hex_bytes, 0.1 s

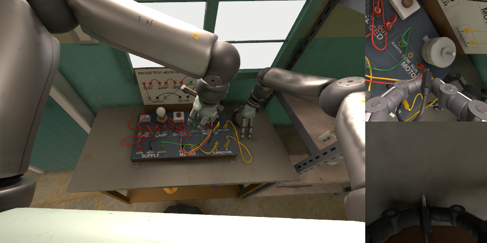R 294 657 467, -30 94 -16, 31 -7 -95, 9, tips 0 -16 128, 23 97 134, 0 11 130, -23 94 137. L 89 427 375, 9 88 46, 58 -42 70, 5, tips 0 13 144, 23 -78 145, 0 -10 146, -23 -78 145. Base. Head 2 53. Camera 664, 0 80 60, 100 0 0

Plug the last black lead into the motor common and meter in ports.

7F38027DC800800800FFF8008008008007E88168008008008007E3819800800800800800800FFF800800800800800800800800800800800800800800800800800
